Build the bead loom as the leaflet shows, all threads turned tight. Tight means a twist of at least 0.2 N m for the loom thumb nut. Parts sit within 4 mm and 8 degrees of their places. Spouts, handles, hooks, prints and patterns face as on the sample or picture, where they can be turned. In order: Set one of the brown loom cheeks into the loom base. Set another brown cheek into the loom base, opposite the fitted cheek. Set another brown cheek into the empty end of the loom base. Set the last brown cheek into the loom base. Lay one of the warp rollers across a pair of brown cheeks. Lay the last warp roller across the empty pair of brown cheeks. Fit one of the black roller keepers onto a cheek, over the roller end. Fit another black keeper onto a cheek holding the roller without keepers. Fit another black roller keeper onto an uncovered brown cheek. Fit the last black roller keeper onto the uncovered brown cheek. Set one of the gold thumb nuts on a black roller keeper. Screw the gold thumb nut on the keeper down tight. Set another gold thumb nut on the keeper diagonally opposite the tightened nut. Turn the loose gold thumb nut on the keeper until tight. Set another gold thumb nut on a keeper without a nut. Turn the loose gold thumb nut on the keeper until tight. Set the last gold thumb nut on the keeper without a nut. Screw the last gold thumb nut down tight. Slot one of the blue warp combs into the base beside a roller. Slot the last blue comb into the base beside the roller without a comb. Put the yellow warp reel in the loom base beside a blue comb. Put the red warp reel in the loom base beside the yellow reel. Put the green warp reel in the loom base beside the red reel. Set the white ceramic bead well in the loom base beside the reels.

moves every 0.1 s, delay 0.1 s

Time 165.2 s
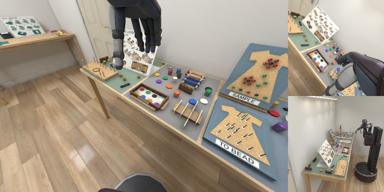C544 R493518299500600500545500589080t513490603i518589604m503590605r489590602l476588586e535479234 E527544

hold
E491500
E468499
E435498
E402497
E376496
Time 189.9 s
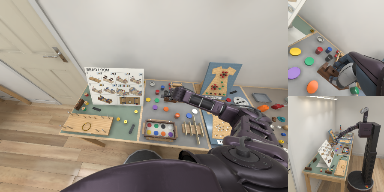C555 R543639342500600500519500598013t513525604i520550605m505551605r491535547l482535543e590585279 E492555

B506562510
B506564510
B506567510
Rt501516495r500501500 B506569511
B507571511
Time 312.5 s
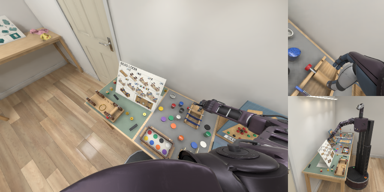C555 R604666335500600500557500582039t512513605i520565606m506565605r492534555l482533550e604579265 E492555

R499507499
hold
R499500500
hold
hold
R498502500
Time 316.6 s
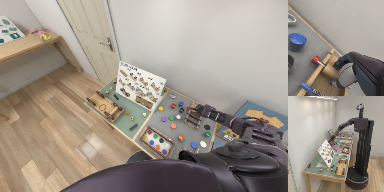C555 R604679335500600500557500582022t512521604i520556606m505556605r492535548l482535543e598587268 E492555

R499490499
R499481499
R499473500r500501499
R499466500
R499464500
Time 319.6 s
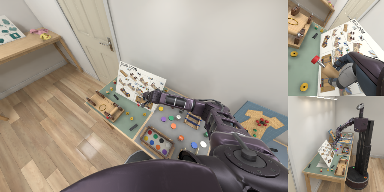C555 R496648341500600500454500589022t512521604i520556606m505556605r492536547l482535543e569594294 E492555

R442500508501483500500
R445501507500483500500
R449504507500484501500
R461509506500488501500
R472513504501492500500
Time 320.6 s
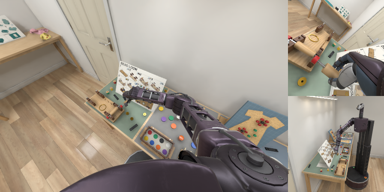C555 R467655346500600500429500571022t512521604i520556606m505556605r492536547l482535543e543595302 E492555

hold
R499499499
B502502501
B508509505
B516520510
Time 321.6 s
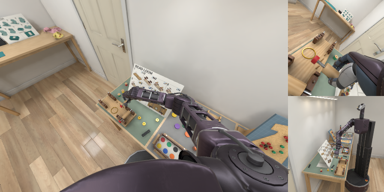C555 R467655346500600500429500571022t512521604i520556606m505556605r492536547l482535543e543595302 E492555

B538549524
B535545522
B531540520
B525532516
B518523512
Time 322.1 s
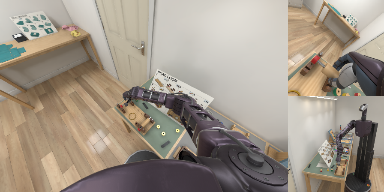C555 R468655345500600500429500571022t512521604i520556606m505556605r492536547l482535543e545595301 E492555

B511513507
hold
hold
hold
hold
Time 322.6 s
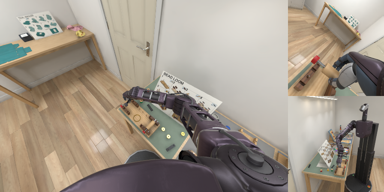C555 R467654346500600500429499571022t512521604i520556606m505556605r492536547l482535543e543595302 E492555

hold
hold
hold
hold
R499503498
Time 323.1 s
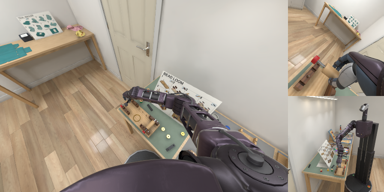C555 R467655346500600500429500571022t512521604i520556606m505556605r492536547l482535543e543595302 E492555

R498508498499501501500
R498516497
R499520498
R499519498
R499514499500501500500
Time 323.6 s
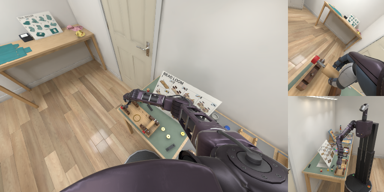C555 R467662346499600499430500571022t512521604i520556606m505556605r492536547l482535543e541598300 E492555

R499508498
hold
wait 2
R499500500
R499501500500499500500
R499503500
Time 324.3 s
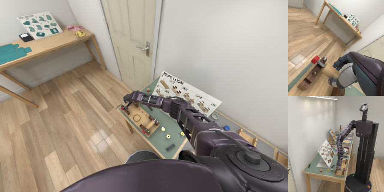C555 R467664345499600499431500572022t512521604i520556606m505556605r492536547l482535543e539599299 E492555

R500505500
R500505499
R499505499
R499504499
R499504499
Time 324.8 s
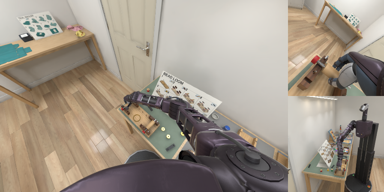C555 R467667346499600499430500571022t512521604i520556606m505556605r492536547l482535543e538600298 E492555

R499503499
R499504499
R500504499
R500503499
R499502499
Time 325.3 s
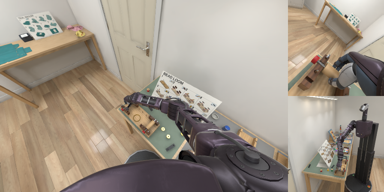C555 R467669346499600499430500571022t512521604i520556606m505556605r492536547l482535543e537600298 E492555

R499502499
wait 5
R500501499
hold
hold
R500500498t501514496i499491498m500494498
R499499498t500505499i500497499m500498499
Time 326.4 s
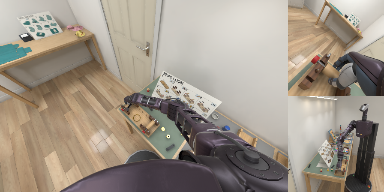C555 R467670346499600499430500571022t512521604i520556606m505556605r492536547l482535543e537601298 E492555

R499499499t500499500i500501500m500501500
R499498499t500497500i500503500m500503500
R499495499t500495500i500505500m500505500
R500490499t501484500i499518499m500516500r500499503l500500502
R502484500t501475500i499526499m500526500l500499502
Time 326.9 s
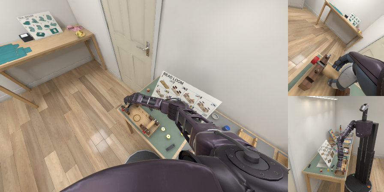C555 R467668345499600499430500571037t512514605i520564606m506564605r492536547l482535543e538600298 E492555

R506480500500501500500i500523499m500522500r500498506l500498505
R514480500500502500500i500512499r500499503l500499503
R526483500500504500500
R538490500501506500500r500500502l501500501e538495498
R548495500501507500500
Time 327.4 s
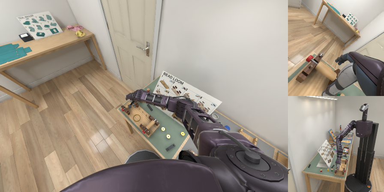C555 R477660346498600500434499575080t513493604i520586605m506586605r492534552l482533547e551598299 E492555

R554498501501508500500l500500501
R555500501501508500500r500500502l500500501
R552502500501507500500l500500501
R548505501501507500500l500500501
R537512501501506500500l500500501
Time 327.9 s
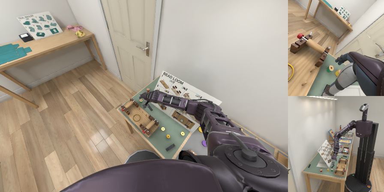C555 R503660347498600502444497583080t513493604i520586605m506586605r492534555l482533549e571596292 E492555

R526520500
R514525499500502500500
R506526499
R500521499
R498515499
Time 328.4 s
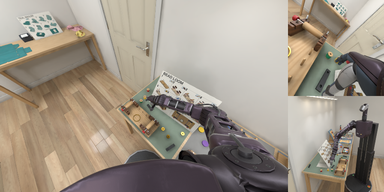C555 R510671347498600502447497585080t513493604i520586605m506586605r492534555l482533549e571599288 E492555

R499507500
hold
hold
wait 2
R499503499
R500507499
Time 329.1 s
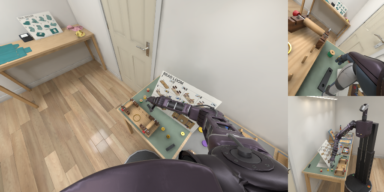C555 R510673347498600502447497585080t513493604i520586605m506586605r492534555l482533549e570600288 E492555

R500513499
R500517499
R500518499
R499515500501500499500
R499510500
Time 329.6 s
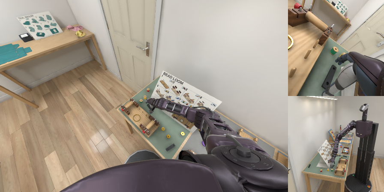C555 R511680347498600502447497585080t513493604i520586605m506586605r492534555l482533549e566603287 E492555

R499505499
R500502499500500500500
hold
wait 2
Rt500505500i500494500m500495500
hold
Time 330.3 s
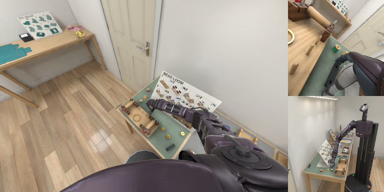C555 R511682347499600502447497585080t513493604i520586605m506586605r492534555l482533549e565604287 E492555

Rt500506500i500495500m500495500
Rt500506500i500494500m500495500
Rt500507500i500494500m500495500
Rt500507500i500494500m500495500
Rt500503500i500499500m499500500
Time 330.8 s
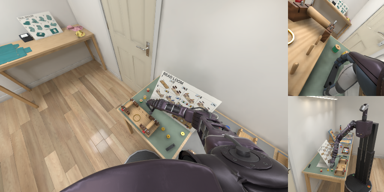C555 R511682347499600502447497585067t513498604i520577605m506578605r492534555l482533549e565604287 E492555

Rt500507501i500496501m500498500
Rt500512501i500494501m500495500r500500498l500500498
Rt500516501i500491501m500493500l501500498
Ri499492500r500500497
Rl501501498
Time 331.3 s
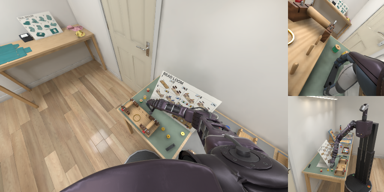C555 R511682347499600502447497585065t513498604i520576606m506577605r492534554l482533548e565604287 E492555

Rr500500498
Rr500500498l500500498
hold
R499500500r500500498l500500498
R499496500e502496503
R499491500r500500498l500501498
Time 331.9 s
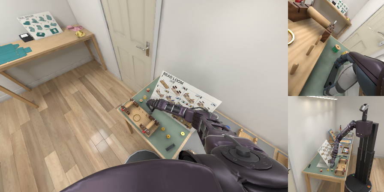C555 R511682347499600502447497585065t513499604i520576605m505577605r492534550l482534545e565603287 E492555

R500482500
R499475499
R499469499r499501499l500501499
R499466499
R500466496500499500500
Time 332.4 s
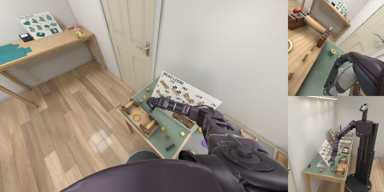C555 R511671347499600503447497585065t513499604i520577605m505577606r492534548l482535543e572599288 E492555

R501470490500498500500
R503477478500496500500r500501499
R506484466500493500500
R508492454499491500500
R510497447499490500500e528491479
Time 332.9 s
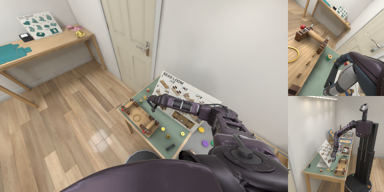C555 R513659337498600503442497581065t513499604i520577605m505577606r492535547l482535543e583594283 E492555

R509500447500490500500
R508501452500490500500
R506501465499493500500
R504500477499495500500
R501500489
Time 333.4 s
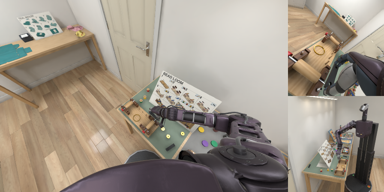C555 R517659315498600502430497572065t512499604i520577605m505577606r492535547l482535542e593591274 E492555

hold
R499500500
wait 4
R499500501
hold
hold
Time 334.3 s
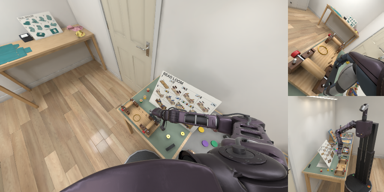C555 R517659314498600502429497570065t512499604i520577605m505577606r492535547l482535542e593590274 E492555

hold
R499500499
R499501498501501500500
R499502498501502499500
R498503498
R498504499
R499504500
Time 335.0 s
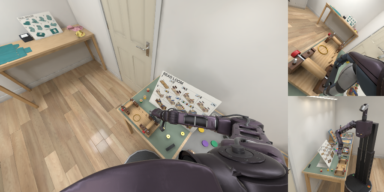C555 R517660313499600503430497572065t512499604i520577605m505577606r492535547l482535542e592592273 E492555

R500504500
R499504499
R499505499
R499505500
R500506500
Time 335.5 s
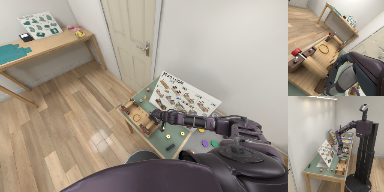C555 R517663313499600503430497572065t512499604i520577605m505577606r492535547l482535542e592593273 E492555

R499506499
R499506499
R499505500
R499504500
R499504500
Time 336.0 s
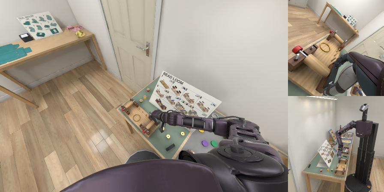C555 R517666313499600503430497572065t512499604i520577605m505577606r492535547l482535542e591594272 E492555

R499503500
R499502500
Rt502515501r500501500
hold
hold
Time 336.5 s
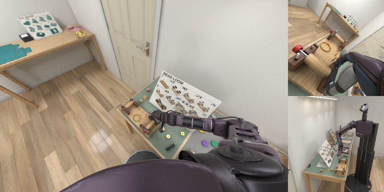C555 R517666313499600503430497572065t513499604i520577605m505577606r492536547l482535542e590595272 E492555

Rt500508501i500496501m500497500
Rt499500500i500499500m500499500r500499500
R500499499t500498500i500502500m500502500
R500498499t500496500i500504500m500504500
R499493500t500495500i500507500m500507500r500500501l500499501
R499489500t500497500i500506500r500498503l500498504
R498484500i500503500r500499505l500499503
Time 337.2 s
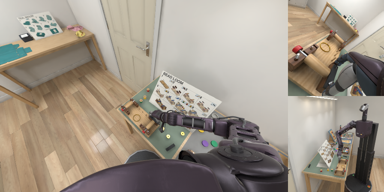C555 R517664313499600503430497572079t513493604i520584605m505584606r492535548l482534544e591594273 E492555

R498481500t500501500l501498503
R499482500r500500502l501499504
R499485500t500501500r500500502
hold
R499497500r500500502
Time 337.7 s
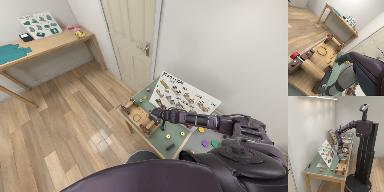C555 R517657313499600503430497572078t513494604i520585605m505585606r492534553l482533549e593591273 E492555

Rr500500502l500500501
hold
R499500499
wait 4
B499499500
B497495498
B494490496
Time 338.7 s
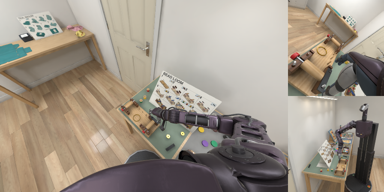C555 R517657313499600503430497572078t513494604i520585605m505585606r492534555l482533550e594590273 E492555

B491485493
B488481491
B485476489
B483471488
B480466486
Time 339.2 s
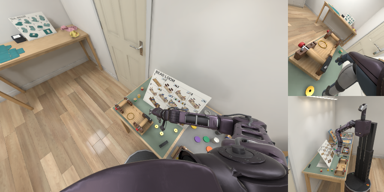C555 R518657313499600503430497572078t513494604i520585605m505585606r492534555l482533550e594590273 E492555

B477462484
B474459482
R499499498 B472456480
B470452479
B468449478
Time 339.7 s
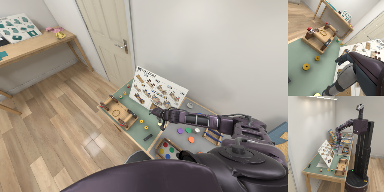C555 R517657313499600503430497572078t513494604i520585605m505585606r492534555l482533550e594590273 E492555

B466446477
B465443475
B464441474
B462441474
B462440474
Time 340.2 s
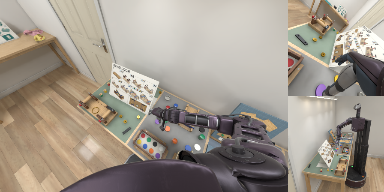C555 R517657313499600503430497572078t513494604i520585605m505585606r492534555l482533550e593590273 E492555

B461438473
B461438473
B460438472
B461439473
B462440474
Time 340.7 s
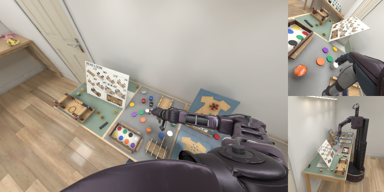C555 R517657313499600503430497572078t513494604i520585605m505585606r492534555l482533550e593591273 E492555

B463440474
B464442474
B465444475
B466447477
B468449478
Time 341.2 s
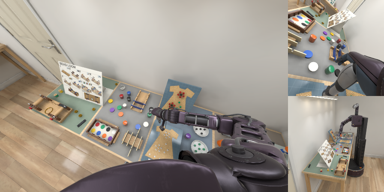C555 R516657313499600503430497572078t513494604i520585605m505585606r492534555l482533550e592591274 E492555

B470451479
B473455481
B474459482
B477463483
B480467485
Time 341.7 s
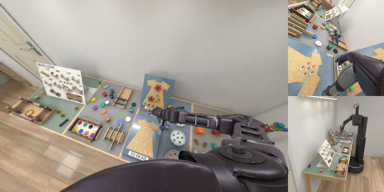C555 R516657313499600503430497572078t513494604i520585605m505585606r492534555l482533550e592591274 E492555

B483471488
B485476490
B488481492
R499500500 B491486494
B494491496
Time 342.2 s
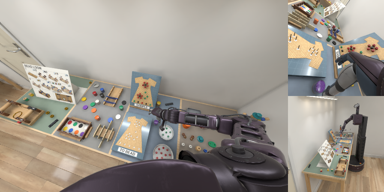C555 R516657313499600503430497572078t513494604i520585605m505585606r492534555l482533550e592591274 E492555

B497495498
hold
hold
hold
hold
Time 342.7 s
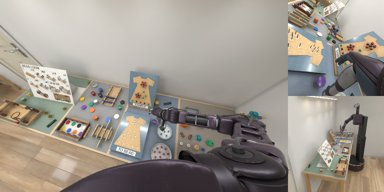C555 R517657313499600503430497572078t513494604i520585605m505585606r492534555l482533550e593591273 E492555

hold
R503501504500502500500t500509500i500492500m500492500
R508502510500504500500t500513500i500488500m500489500
R516504520500507500500t500512500i500489500m500489500
R523506528499510500500t500512500i500490500m500488500
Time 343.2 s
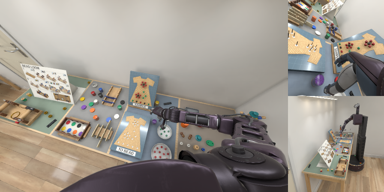C555 R520657317499600503434497575056t513505604i520574606m505575606r492534555l482533550e594590273 E492555

R530508535499513500500t500513500i500489500m500488500
R533508540500515500500t500505500i500489500m500489500
R535508542500516499500t500503500i500495500m500494500
R535508542499516499500t500503500i500497500m500497500
R534509541499516500500t500508499i500496499m500496499
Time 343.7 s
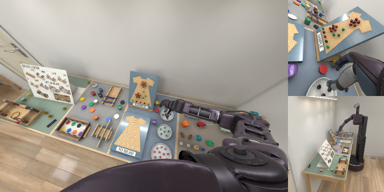C555 R537662336499600501455499589033t513515605i520562606m505561606r492534555l482533550e593588276 E492555

R535509542500516500500t500503500i500499500m500499500
R533510539500515499500
R530512536500514499500
R523515528500511499500m500501500
R516517519500508499500
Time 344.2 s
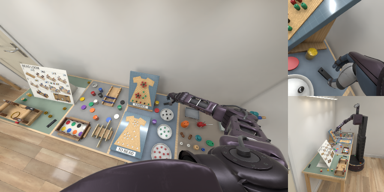C555 R553668355499600500478500598029t513519605i520561606m505560606r492534555l482533550e587590282 E492555

R508515510
R503511503
R500506499
hold
hold
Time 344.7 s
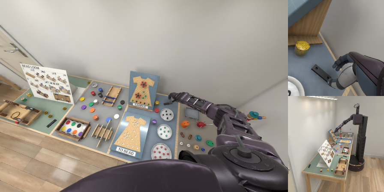C555 R556673358500600500481500598029t513518605i520561606m505561605r492534555l482533550e584593284 E492555

hold
R499502500500501500500
R498506500
R498512499
R498516499
R499517499
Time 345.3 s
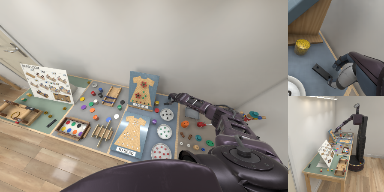C555 R555677358500600500482500598029t513518605i520561606m505561605r492534555l482533550e581595284 E492555

R498515499501500500500
R499510499
R499506499
hold
hold
